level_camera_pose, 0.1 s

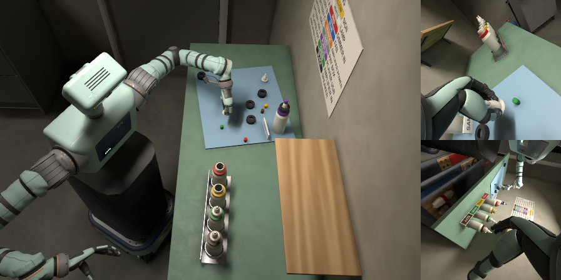R -305 1058 240, 76 53 -37, 44 0 90, 81, tips 13 -10 103, 18 89 104, 3 90 105. L 75 1199 958, 0 100 1, -32 -1 95, 13, tips 12 -25 104, 20 -50 105, 5 -51 105. Base. Camera 1306, 0 83 55, 100 0 0
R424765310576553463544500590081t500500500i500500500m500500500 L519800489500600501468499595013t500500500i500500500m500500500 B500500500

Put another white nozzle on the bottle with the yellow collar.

L519793478500600500475500597000t501487496i499506498m500507497
